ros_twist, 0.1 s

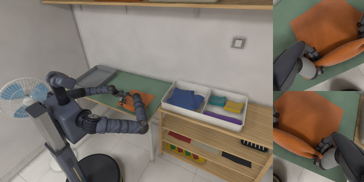R 565 -155 786, -27 16 -95, 96 11 -25, 16, tips 15 30 124, 21 62 125, 4 61 125, -13 58 122, -27 59 109. L 547 3 788, -23 -22 -95, -96 -11 25, 16, tips 15 -30 124, 21 -61 125, 4 -62 125, -13 -56 122, -28 -58 109. Base. Camera -283 -960 1880, 59 54 -60, 62 -78 -9

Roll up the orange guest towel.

right_twist: {linear: {x: 0.013, y: 0.000, z: 0.005}, angular: {x: -0.05, y: 0.43, z: 0.00}}
right_gripper: {position: 0.016}
right_thumb: {thumb_x: 0.000, thumb_y: 0.000, thumb_z: 0.000}
right_index: {index_x: 0.000, index_y: 0.000, index_z: 0.000}
right_middle: {middle_x: 0.000, middle_y: 0.000, middle_z: 0.000}
right_ring: {ring_x: 0.000, ring_y: 0.000, ring_z: 0.000}
right_little: {little_x: 0.000, little_y: 0.000, little_z: 0.000}
left_twist: {linear: {x: 0.015, y: 0.001, z: 0.011}, angular: {x: -0.05, y: 0.49, z: 0.00}}
left_gripper: {position: 0.016}
left_thumb: {thumb_x: 0.000, thumb_y: 0.000, thumb_z: 0.000}
left_index: {index_x: 0.000, index_y: 0.000, index_z: 0.000}
left_middle: {middle_x: 0.000, middle_y: 0.000, middle_z: 0.000}
left_ring: {ring_x: 0.000, ring_y: 0.000, ring_z: 0.000}
left_little: {little_x: 0.000, little_y: 0.000, little_z: 0.000}
cmd_vel: {linear: {x: 0.000, y: 0.000}, angular: {z: 0.00}}
